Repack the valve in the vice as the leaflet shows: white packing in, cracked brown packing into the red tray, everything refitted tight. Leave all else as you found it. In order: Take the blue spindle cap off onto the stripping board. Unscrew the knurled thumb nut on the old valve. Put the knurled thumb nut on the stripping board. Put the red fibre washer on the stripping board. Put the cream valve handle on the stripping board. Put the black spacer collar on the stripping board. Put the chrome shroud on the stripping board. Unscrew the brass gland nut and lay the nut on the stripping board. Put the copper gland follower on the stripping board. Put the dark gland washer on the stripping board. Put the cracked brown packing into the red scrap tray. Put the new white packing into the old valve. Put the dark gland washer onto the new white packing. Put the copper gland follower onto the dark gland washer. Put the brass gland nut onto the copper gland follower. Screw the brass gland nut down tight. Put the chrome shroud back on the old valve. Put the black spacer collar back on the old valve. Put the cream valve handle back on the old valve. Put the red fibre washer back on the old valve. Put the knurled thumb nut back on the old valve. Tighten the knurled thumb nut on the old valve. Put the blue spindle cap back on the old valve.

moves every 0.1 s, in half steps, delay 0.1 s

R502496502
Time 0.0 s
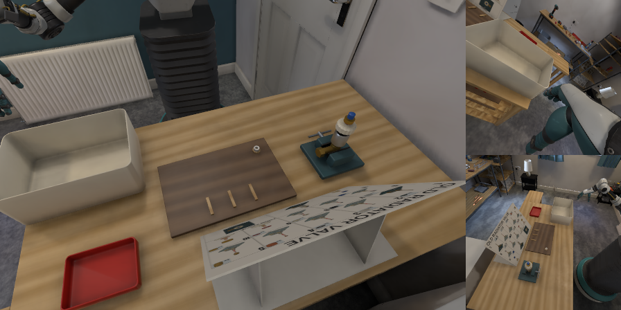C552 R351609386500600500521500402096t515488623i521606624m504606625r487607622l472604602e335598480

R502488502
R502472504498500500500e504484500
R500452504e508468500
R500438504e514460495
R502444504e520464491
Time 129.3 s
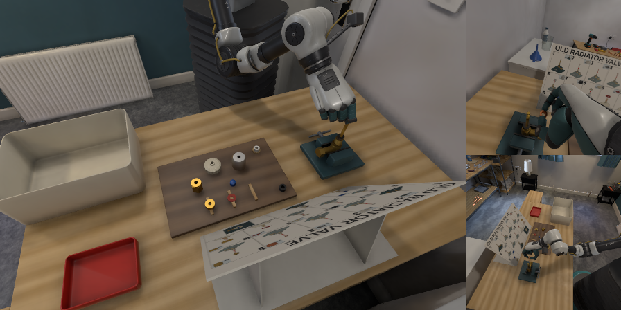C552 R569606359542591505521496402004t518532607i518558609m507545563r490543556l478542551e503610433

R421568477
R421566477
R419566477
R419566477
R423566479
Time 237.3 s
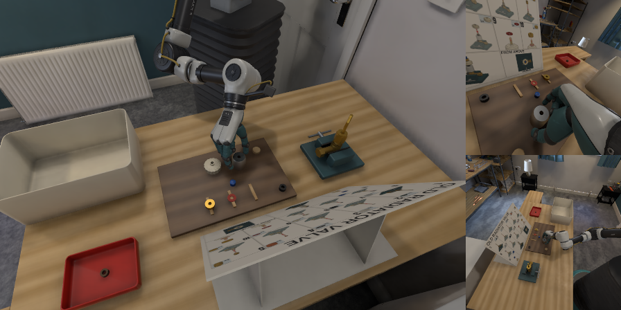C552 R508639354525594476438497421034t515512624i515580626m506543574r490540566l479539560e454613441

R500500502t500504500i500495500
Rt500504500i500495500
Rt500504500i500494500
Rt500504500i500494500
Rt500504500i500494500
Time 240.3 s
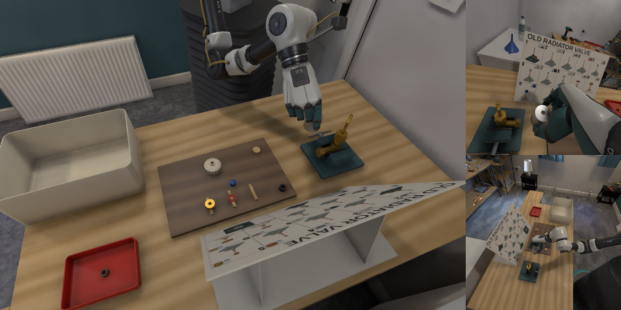C552 R556604359534594497502496400021t515520624i516569625m507544563r490542556l478541551e496612432

R568456510500470500500
R548474508500482498500
R530486507500490498500
R514496505
hold
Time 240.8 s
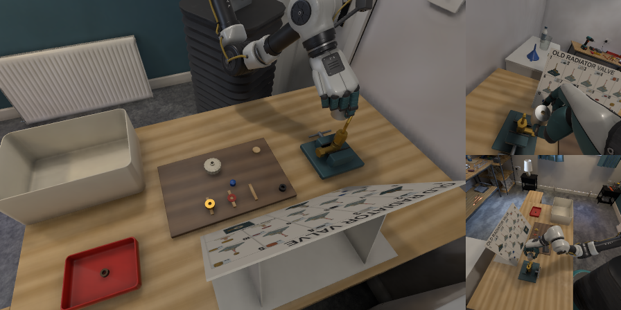C552 R569598360534594504521497402021t515520624i516569625m507544563r490542556l478541551e510606430

R500496502
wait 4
R498496504
hold
hold
hold
R514496507
R526498509
R536498513
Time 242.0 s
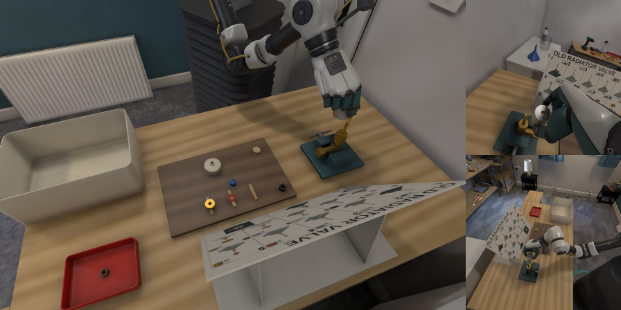C552 R571597361534594504521497402021t515520624i516569625m507544563r490542556l478541551e512606431

R534498511
R528498509
R518500507
R508500504
R502502504
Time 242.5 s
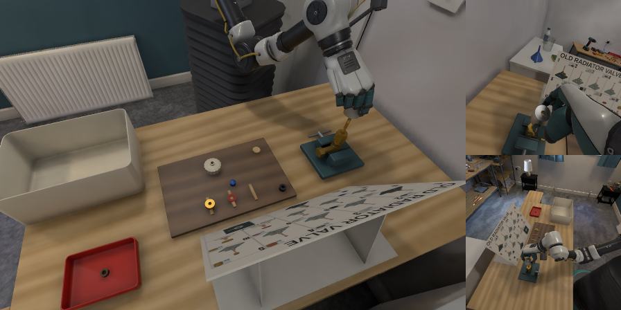C552 R577598362534594504521497402021t515520624i516569625m507544563r490542556l478541551e519605434

R500508504
R500518504
R500526504
R500530502
R500528502
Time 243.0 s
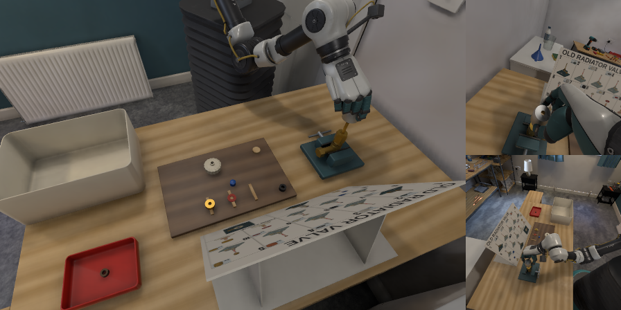C552 R578603362534594504521497402021t515520624i516569625m507544563r490542556l478541551e518607435

R500524502
R500516502
R500510502
R500506502
R498506502
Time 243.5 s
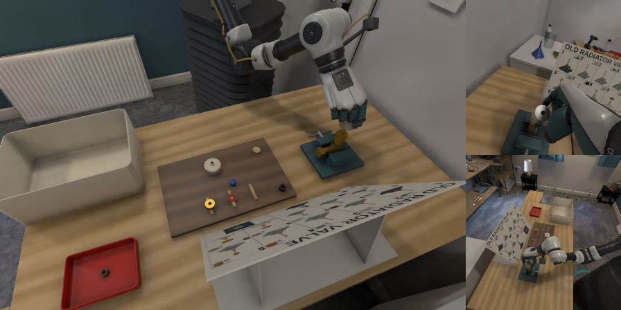C552 R578608362534594504521497402021t515520624i516569625m507544563r490542556l478541551e516609437

R498510502
R500518502
R500532504
R500542504
R500548504
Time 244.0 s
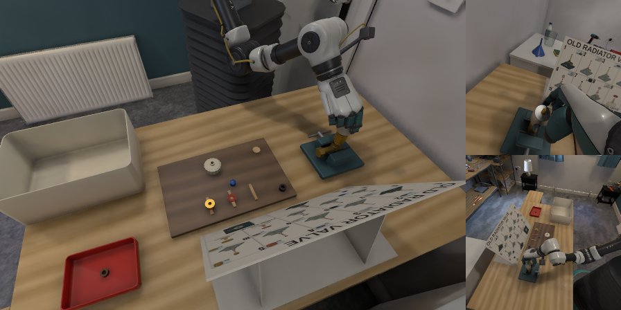C552 R578614362534594504521497402021t515520624i516569625m507544563r490542556l478541551e515611439

R500546502
R500538502
R498524502
R498510504
hold
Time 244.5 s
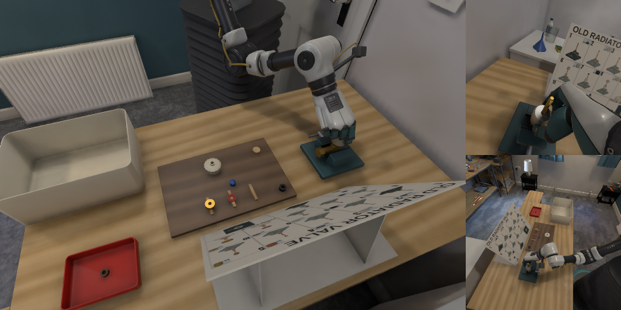C552 R578624362534594504521497402021t515520624i516569625m507544563r490542556l478541551e512614442

R500496502
hold
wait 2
Rt503513498i501489498m500501500r500501500
Rt502504501i500501502m500500502
Rt500491502i499515502m500499506r500499502l500500501
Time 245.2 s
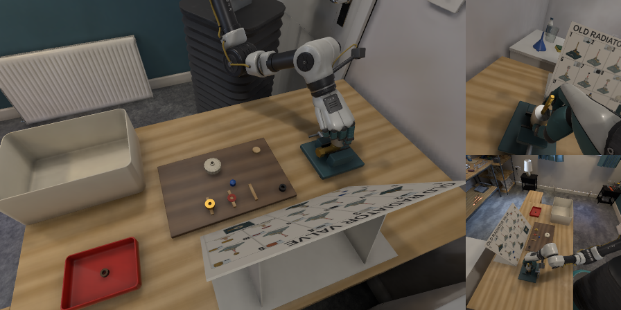C552 R578624362534594504521497402022t516520624i515569626m506545563r490542556l478541551e511614442

Rt499478501i499531499m500499509r500498506l500500503
Rt499472499i500532497m500499509r500499505l500499503
Rt499479497r500499503l501499504
Rt499487497r500500502
Rr500500502
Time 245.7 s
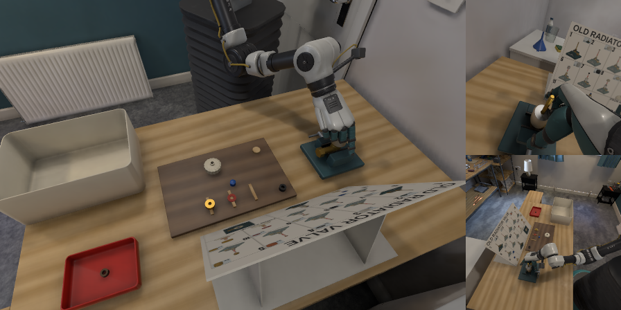C552 R578624362534594504521497402066t515492624i515603625m506543574r490540562l478540556e511614442

Rt500497499r500500502l500500502
Rr500500502
Rr500500502l500500502
Rr500500502
Rt500506501i500497501l501499501
R500484502t500516501i500488501
R500468502t500516498i500488501
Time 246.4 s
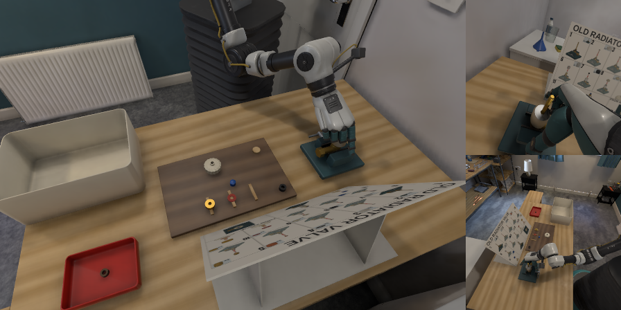C552 R578624362534594504521497402068t515489623i515603625m506543574r490540566l479540559e511614442

R500446502t500513493i500490496
R500432504t501513485i500491489
R500418504t501510486i501488483
R498414502t501511490i501490486
R486434493500510500500t501510496i501490493
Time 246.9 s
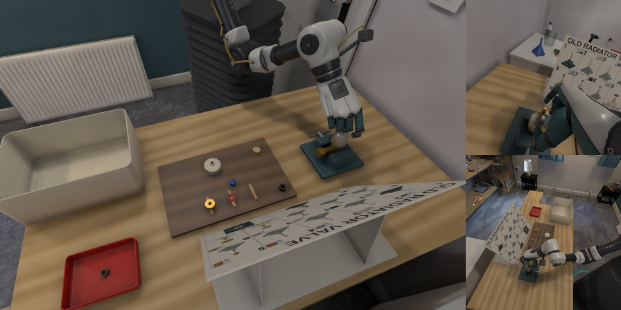C552 R578612362534594504521497402033t516514611i515581615m506543574r490540566l479539559e515611439

R467470479500522500500i501490498
R449512468500534500500t500503499i501495500
R439538460500536500500i501496500
R434558456500526500500
R432564454498514502500t500502500i500499500
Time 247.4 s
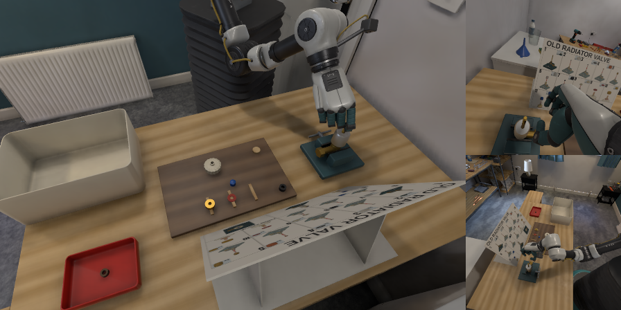C552 R569608356535594498502497400017t517524606i517569608m506543574r490540566l479539559e512609435

R430570454498516502500t500501500i500498499
R432568454500526500500t500501500i499500500
R432568456500536500500t500501500i500498500
R434568456500540500500i500501500
R439566460498538500500i500501500
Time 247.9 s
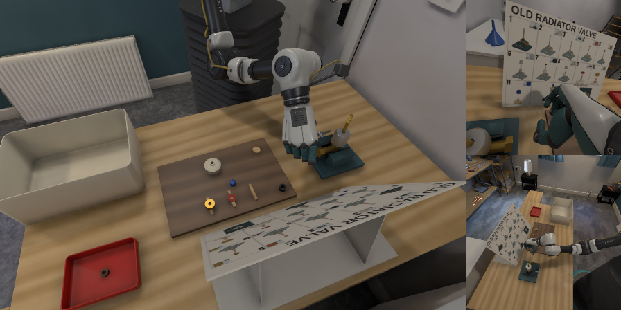C552 R552625343533594491482497402015t517525606i517567608m506543574r490540566l479539559e497613433

R441564462498538500500
R451558470498532500500
R463554477500524500500
R480542489500512500500
R492530496
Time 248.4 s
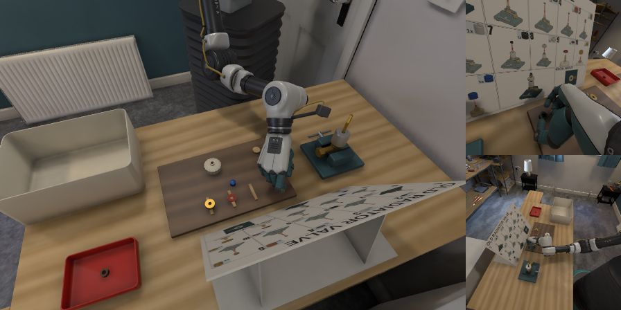C552 R539641334529594482455497411014t517526606i517568607m506543574r490540566l479539559e494613433

R498516502
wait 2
R500496502
hold
Rt501505500i501495500
R502500502
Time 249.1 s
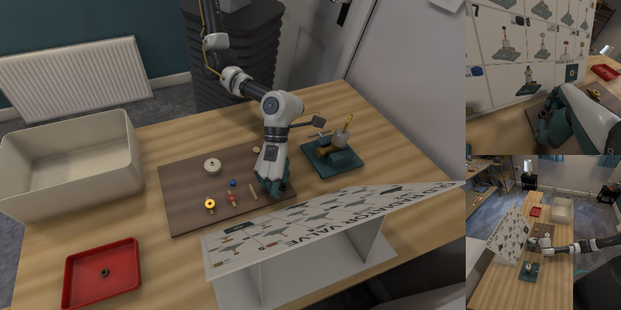C552 R538646333529594481453497412014t517526606i517568607m506543574r490540566l479539559e494614433

Ri501495500
R500500502i500495500
Rt500501500i500495500
Rt500498500i499500500
Rt500501499i500498499m500500499r500500499
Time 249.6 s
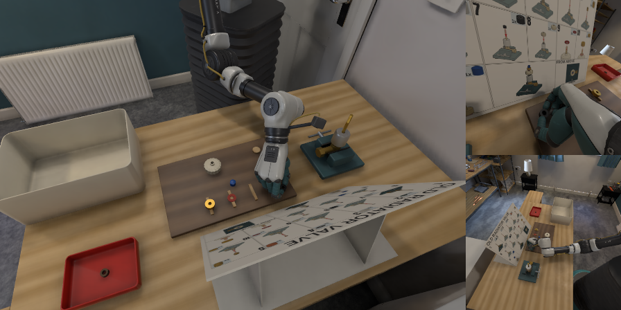C552 R538647333529594481453497412006t518530607i518561608m507543574r490540566l479539559e494614433

Rt500505497i501496497m500500497r500500497l500500497
Rt500506497i501493496
R500496502i501494497m500500497r500500497
Rt501506498i502492497m500500497r500500497l501500498
Rm500500497l501501498
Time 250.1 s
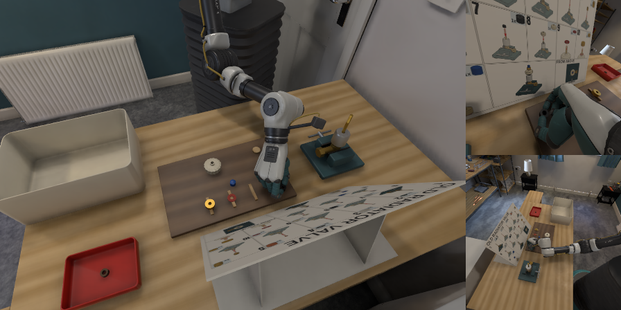C552 R538647333529594481453497412005t518532606i518560607m507543571r491540563l479539557e494614433

Rm500500497r500500497l500501498
Rt500506497m500500497l500500498
R500488502m500500497r499500497l500500498
R500476504
R506458506498498500500m500501498r500501498l500501498
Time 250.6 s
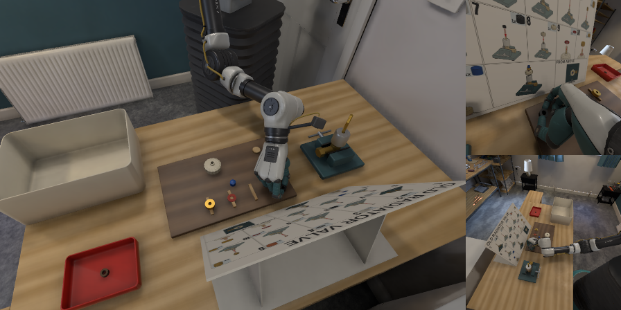C552 R538647333529594481453497412005t518532606i519560608m507543566r490540559l479540553e494614433

R517442515500492500500
R531432527500482500500
R545428540500472500500m500501499r499501499l500501499
R558428548500464500500
R564426552500462500500
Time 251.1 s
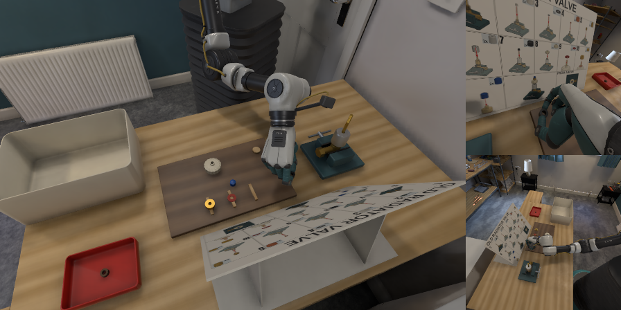C552 R543634338531594484463496407005t518532606i519560608m507544564r490541557l478541551e494613433

R566424554500460500500t501506497m500500499r500502499
R566426554500460500500
R564428554500460500500
R562428552500460500500
R558432550500464500500
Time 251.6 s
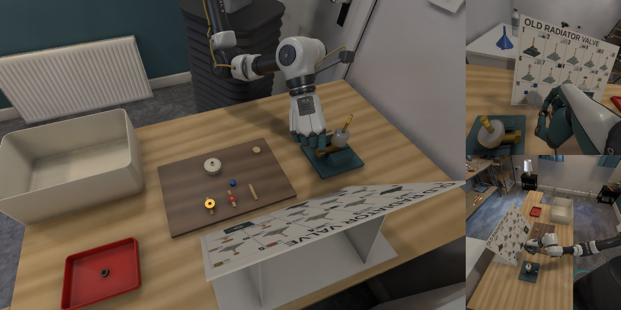C552 R559617350534594495495496400005t518532606i519560608m507545562r490543555l478542551e502613434

R552440542500468500500
R541456535502476500500
R529472525502484500500
R519486517500492500500
hold
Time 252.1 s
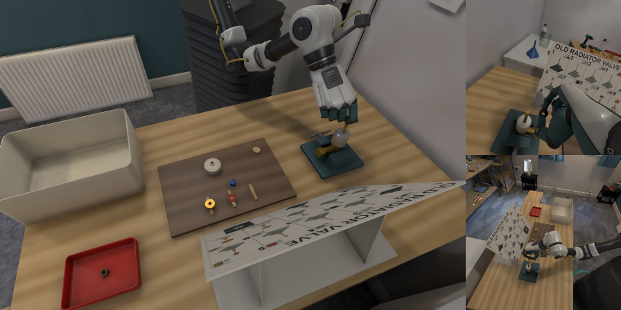C552 R571605360534594503519497402005t518532606i519560608m507545562r490543555l478542551e511609434

hold
R500496502500500498500
hold
hold
R510496506
